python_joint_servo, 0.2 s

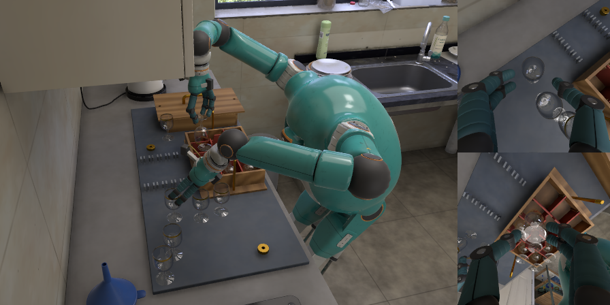R joints 140 48 -79 87 -61 100 27, 464 -30 192, -1 1 -100, -70 -71 0, 39, tips 0 -28 146, 12 27 146, -12 28 146. L joints 136 95 -101 110 -71 52 -88, 563 246 127, 47 -37 -80, -63 -77 -1, 60, tips 0 39 146, 12 -38 146, -12 -37 147. Torso joints 400. Base. Camera 658 1084 828, -21 -80 -57, -97 24 2
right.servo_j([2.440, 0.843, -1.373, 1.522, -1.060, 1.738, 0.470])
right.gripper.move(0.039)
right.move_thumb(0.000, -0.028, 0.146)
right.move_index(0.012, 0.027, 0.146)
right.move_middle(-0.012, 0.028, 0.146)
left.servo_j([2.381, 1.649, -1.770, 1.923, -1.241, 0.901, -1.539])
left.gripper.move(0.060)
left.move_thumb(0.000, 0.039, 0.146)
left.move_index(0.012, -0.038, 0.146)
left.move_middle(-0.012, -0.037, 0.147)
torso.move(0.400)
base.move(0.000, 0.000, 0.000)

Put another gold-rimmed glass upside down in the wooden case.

right.servo_j([2.406, 0.843, -1.383, 1.560, -1.081, 1.707, 0.485])
right.gripper.move(0.024)
right.move_thumb(0.000, -0.024, 0.145)
right.move_index(0.012, 0.024, 0.146)
right.move_middle(-0.012, 0.026, 0.146)
left.servo_j([2.337, 1.603, -1.780, 1.910, -1.275, 0.842, -1.516])
left.move_thumb(0.000, 0.038, 0.146)
left.move_index(0.012, -0.036, 0.146)
left.move_middle(-0.012, -0.036, 0.147)
